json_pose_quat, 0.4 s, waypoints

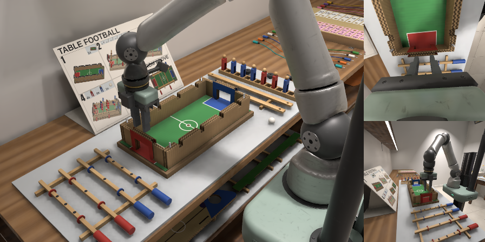R 469 188 138, 0 0 -100, -100 2 0, 28. Base. Camera -188 711 715, 57 -59 -57, -74 -67 -4
{"arm": {"position": [0.469, 0.188, 0.138], "rotation": [0.001, -0.699, 0.715, -0.002], "gripper": 0.028}, "base": [0.000, 0.000, 0.000]}

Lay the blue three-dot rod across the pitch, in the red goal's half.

{"arm": {"position": [0.466, 0.208, 0.133], "rotation": [0.001, -0.822, 0.569, -0.001]}}
